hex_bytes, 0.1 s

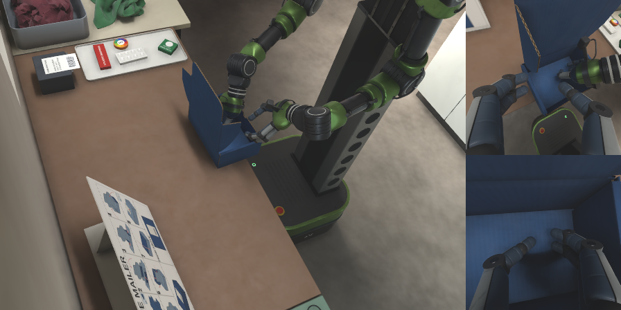R 94 1200 977, -46 89 -8, -44 -15 88, 23, tips 0 -21 146, 12 19 147, -12 19 146. L 204 1049 858, -69 72 12, 7 -10 99, 48, tips 0 33 146, 12 -32 147, -12 -32 146. Base. Camera 1223, 11 81 58, 99 -14 0

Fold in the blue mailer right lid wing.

800800800800800800A508008008008008008008008008007F78057F97FF7DD7F19E7800800800800800800800800800800800800
